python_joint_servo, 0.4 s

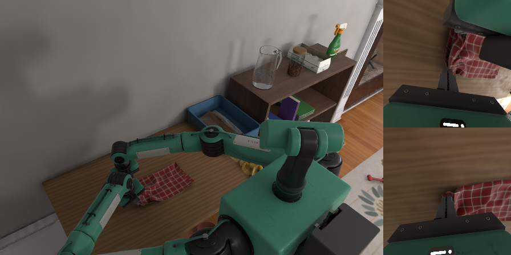R joints 82 -22 -100 34 90 -82 -124, 654 195 42, -1 -6 -100, 1 -100 6, 2. L joints 67 55 -82 109 83 -66 52, 549 209 44, 7 -34 -94, -1 -94 34, 2. Torso joints 658. Base. Camera -177 554 1158, 57 -49 -66, -62 -78 4
right.servo_j([1.424, -0.377, -1.753, 0.588, 1.571, -1.437, -2.169])
right.gripper.move(0.002)
left.servo_j([1.173, 0.953, -1.430, 1.903, 1.445, -1.149, 0.914])
left.gripper.move(0.002)
torso.move(0.658)
base.move(0.000, 0.000, 0.000)

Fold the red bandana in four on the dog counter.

right.servo_j([1.375, -0.401, -1.660, 0.544, 1.486, -1.419, -2.188])
right.gripper.move(0.003)
left.servo_j([1.130, 1.006, -1.408, 1.874, 1.526, -1.094, 0.795])
left.gripper.move(0.000)
torso.move(0.656)
